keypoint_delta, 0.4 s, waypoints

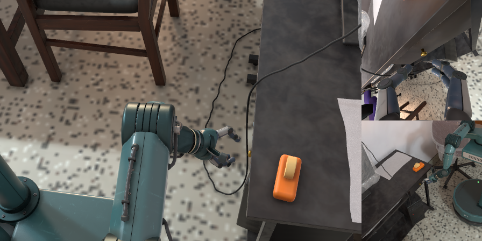R 103 1052 562, 74 64 21, -35 62 -70, 37, tips 0 -26 122, 10 26 123, -10 26 123. Camera 1138, -2 85 52, 100 3 0

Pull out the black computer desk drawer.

R537534506494510490504492510t500507499i500494499m500494499
